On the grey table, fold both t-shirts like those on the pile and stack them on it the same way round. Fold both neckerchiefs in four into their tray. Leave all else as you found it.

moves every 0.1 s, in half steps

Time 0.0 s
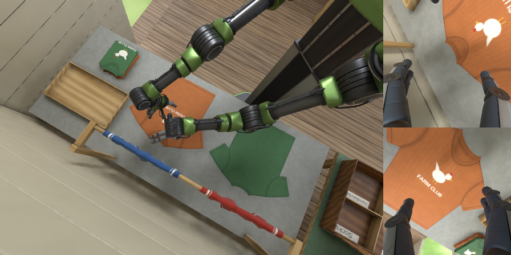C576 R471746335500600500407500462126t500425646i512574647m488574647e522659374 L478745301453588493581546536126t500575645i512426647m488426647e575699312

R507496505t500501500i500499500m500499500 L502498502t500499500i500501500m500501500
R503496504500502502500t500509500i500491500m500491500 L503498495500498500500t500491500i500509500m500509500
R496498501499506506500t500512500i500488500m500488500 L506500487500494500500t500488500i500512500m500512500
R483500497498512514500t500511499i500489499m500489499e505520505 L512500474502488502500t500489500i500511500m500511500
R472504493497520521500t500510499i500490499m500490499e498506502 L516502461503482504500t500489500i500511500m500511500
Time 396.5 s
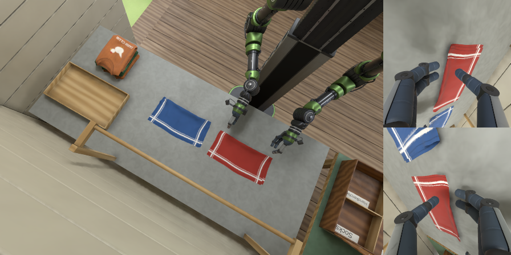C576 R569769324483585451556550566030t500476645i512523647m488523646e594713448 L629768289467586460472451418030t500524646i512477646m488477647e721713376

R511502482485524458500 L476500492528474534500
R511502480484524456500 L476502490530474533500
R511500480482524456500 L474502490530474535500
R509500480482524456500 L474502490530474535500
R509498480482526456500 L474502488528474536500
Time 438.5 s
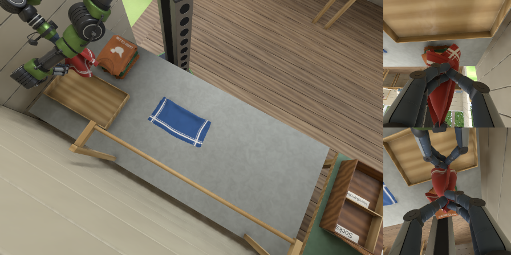C576 R358707398504600506423499564000t500492643i512504646m488505644e386674478 L348731386539579547424499564000t500507644i512497646m488498646e409657391

B498502501
B492510508
B481522518
B471534527
B465541531
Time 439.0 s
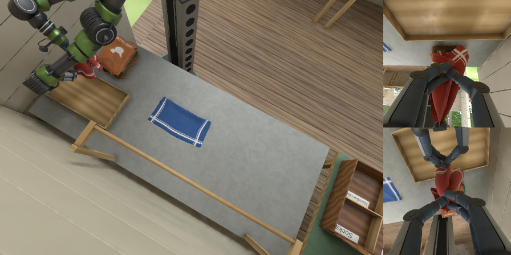C576 R374707390505600506420500560000t500493643i512504646m488505644e396674472 L363731377537579549420500560000t500507644i512497646m488498646e423658387

B465542532
B468537529
B477527521
B489513511
B492502506
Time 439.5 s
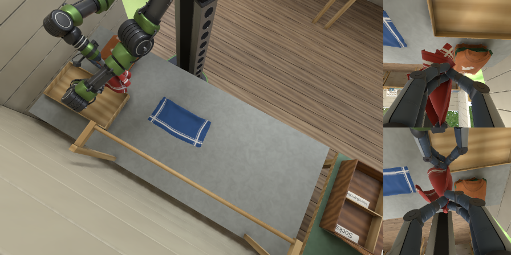C576 R404706376502600507416498554000t500493643i512503645m488505644e417674460 L395730363532579552416498554000t500507644i512497646m488498646e451657377

B484499511
B468502520
B454504529
B443506535
B436505540
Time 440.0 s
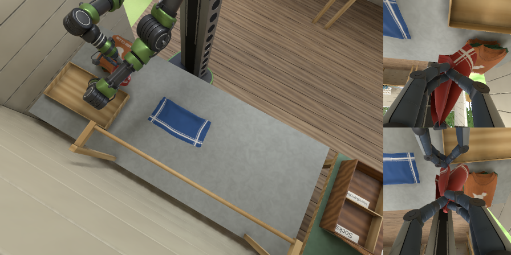C576 R427707381503600507411499546000t500493643i512503645m488505644e433674465 L418731366528579555411500546000t500507644i512497646m488498646e474659385

B435505540
B440505536
B450504531
B462503523
B477502515
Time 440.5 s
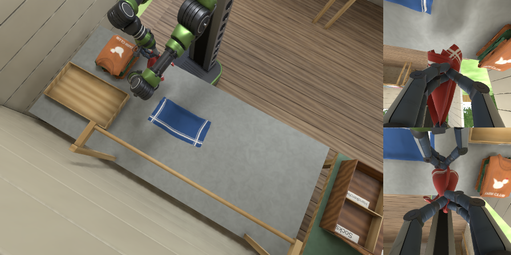C576 R460706392502600507407499536000t500493643i512503645m488505644e458674474 L454730377522579557407500536000t500507644i512497646m488498646e507656399

hold
B499504502
B501508501
R500498502 B500514502
B501519502
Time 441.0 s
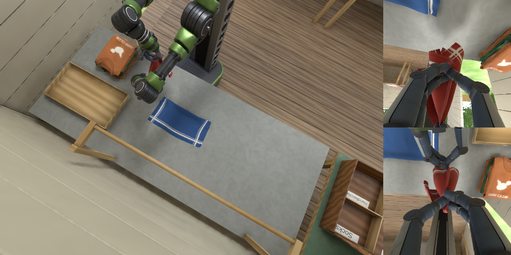C576 R463707387502600507406500535000t500493643i512503645m488505644e463674473 L457731372522579558406500535000t500507644i512497646m488498646e513657399

B500524503
B500529504
B500534505
B500539505
B501543505
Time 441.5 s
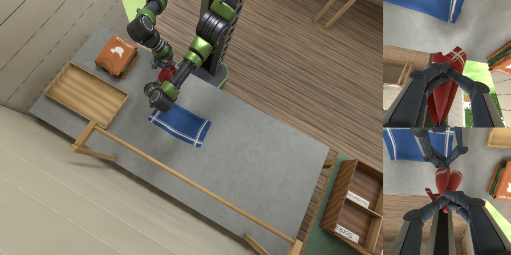C576 R479707376502600507406499533000t500493643i512503645m488505644e475674462 L473731361520579558406500534000t500507644i512497646m488498646e527657389

B501547506
B501551507
B501555508
B501558508
B501561508
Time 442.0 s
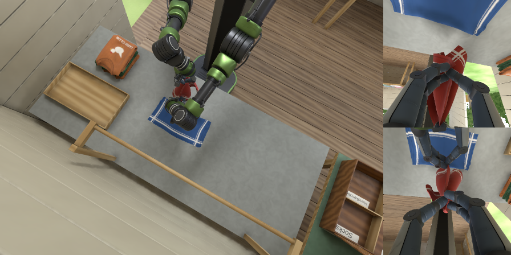C576 R503707357502600507405499531000t500493643i512503645m488505644e497674444 L498731342519579559405500531000t500507644i512497646m488498646e550657372

B500563508
B501565509
B501567509
B501569509
B501570509
